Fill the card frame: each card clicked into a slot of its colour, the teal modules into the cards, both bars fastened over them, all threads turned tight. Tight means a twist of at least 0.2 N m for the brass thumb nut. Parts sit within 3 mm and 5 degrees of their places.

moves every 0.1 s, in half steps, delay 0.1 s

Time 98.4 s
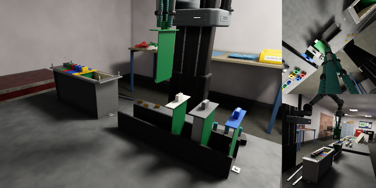C521 R517498400500600499421501562019e525398453

R416498568
R416498568
R416500566
R416500566e452502548
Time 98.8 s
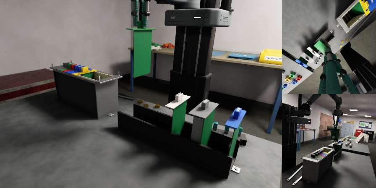C521 R496498417500600499421500562019e513395466

R416498568e453502546
R416498568
R416500566500500500500
R416500566
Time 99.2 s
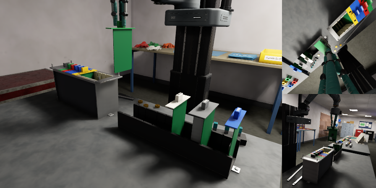C521 R479498429500600499421500562019e505395474

R416500566
R416500568
R416500568
R416498568
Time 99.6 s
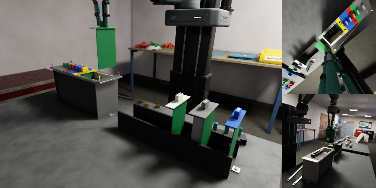C521 R461498444500600500421500562019e495396482

R416500566
R424504561
R435512551
R460522532
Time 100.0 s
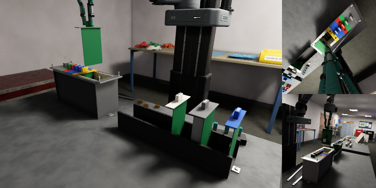C521 R443498458500600500421500562019e485400489

R485528513
R497522501
R501512498
R501506498
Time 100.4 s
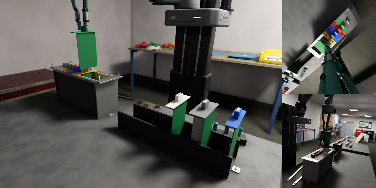C521 R437504462500600500421500562019e481403490

hold
hold
hold
R504516502
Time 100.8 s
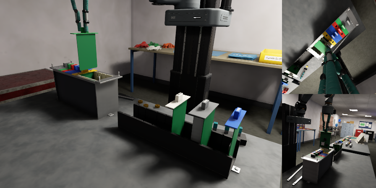C521 R437505462500600500421500562019e481403490

R505530503500498500500
R504532502
R502524501
R502520501
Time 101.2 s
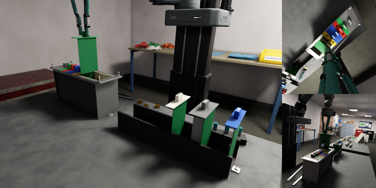C521 R437510462500600500421500561019e479405489

R500518500
R500512500
hold
hold
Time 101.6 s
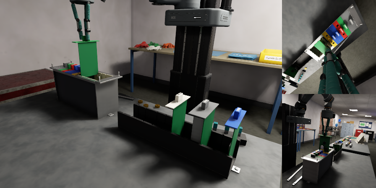C521 R437514462499600500421499561019e478406488

hold
hold
R502524501
R500550500
R501572498
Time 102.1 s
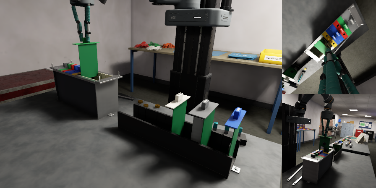C521 R437517462499600500421499561019e478407488

R501580498499500497500
R503584499
R503586499
R504580497
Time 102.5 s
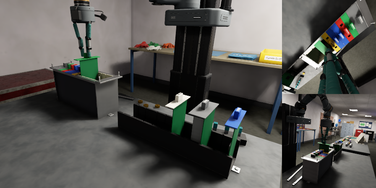C521 R437535462500600500421500562019e471417485

R505570498
R504568497
R504562497e487546494
R504554497e489542495
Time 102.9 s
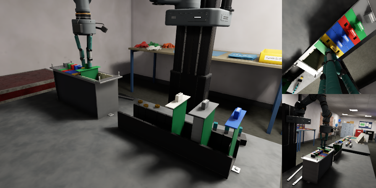C521 R437548462500600500421500562019e467428482

R505548498e490536493
R506534496e494526495
R506524496
hold
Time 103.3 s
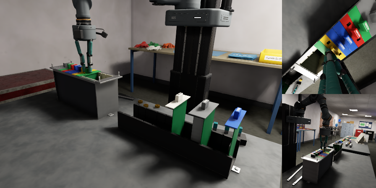C521 R437551462500600499421500562019e466431482

hold
R506508496
R506496496
R506494496
